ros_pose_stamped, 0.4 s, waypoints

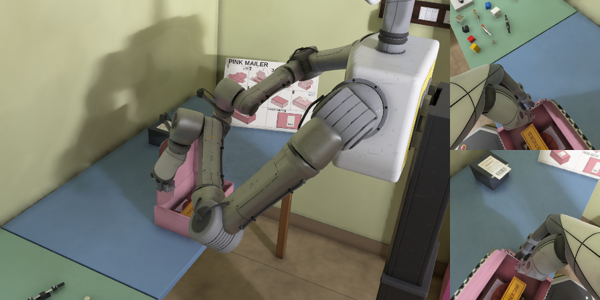R 606 -119 190, 21 49 -85, 17 -87 -46, 3, tips 16 37 135, 25 56 136, 6 57 135, -11 54 131. L 608 119 190, 21 -49 -85, -17 -87 46, 3, tips 17 -39 135, 26 -57 136, 6 -58 134, -11 -56 131. Base. Camera -113 1178 1051, 38 -77 -51, -89 -46 3
right_pose: {position: {x: 0.6060, y: -0.1190, z: 0.1899}, orientation: {x: -0.960, y: -0.055, z: -0.124, w: 0.247}}
right_gripper: {position: 0.0027}
right_thumb: {thumb_x: 0.0163, thumb_y: 0.0375, thumb_z: 0.1351}
right_index: {index_x: 0.0249, index_y: 0.0558, index_z: 0.1359}
right_middle: {middle_x: 0.0060, middle_y: 0.0570, middle_z: 0.1352}
right_ring: {ring_x: -0.0111, ring_y: 0.0543, ring_z: 0.1314}
left_pose: {position: {x: 0.6076, y: 0.1194, z: 0.1899}, orientation: {x: 0.960, y: -0.055, z: 0.122, w: 0.248}}
left_gripper: {position: 0.0026}
left_thumb: {thumb_x: 0.0166, thumb_y: -0.0389, thumb_z: 0.1347}
left_index: {index_x: 0.0259, index_y: -0.0571, index_z: 0.1364}
left_middle: {middle_x: 0.0063, middle_y: -0.0584, middle_z: 0.1345}
left_ring: {ring_x: -0.0108, ring_y: -0.0562, ring_z: 0.1310}
base: {forward: 0.0000, left: 0.0000, turn_left: 0.000}

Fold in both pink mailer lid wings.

right_pose: {position: {x: 0.5912, y: -0.1109, z: 0.1786}, orientation: {x: -0.932, y: -0.005, z: -0.206, w: 0.297}}
right_gripper: {position: 0.0001}
right_thumb: {thumb_x: 0.0169, thumb_y: 0.0545, thumb_z: 0.1292}
right_index: {index_x: 0.0228, index_y: 0.0476, index_z: 0.1323}
right_middle: {middle_x: 0.0063, middle_y: 0.0522, middle_z: 0.1332}
right_ring: {ring_x: -0.0116, ring_y: 0.0538, ring_z: 0.1312}
left_pose: {position: {x: 0.5923, y: 0.1106, z: 0.1784}, orientation: {x: 0.932, y: -0.007, z: 0.205, w: 0.298}}
left_gripper: {position: 0.0000}
left_thumb: {thumb_x: 0.0170, thumb_y: -0.0553, thumb_z: 0.1294}
left_index: {index_x: 0.0232, index_y: -0.0472, index_z: 0.1330}
left_middle: {middle_x: 0.0061, middle_y: -0.0547, middle_z: 0.1333}
left_ring: {ring_x: -0.0118, ring_y: -0.0561, ring_z: 0.1310}
base: {forward: 0.0001, left: -0.0001, turn_left: 0.000}
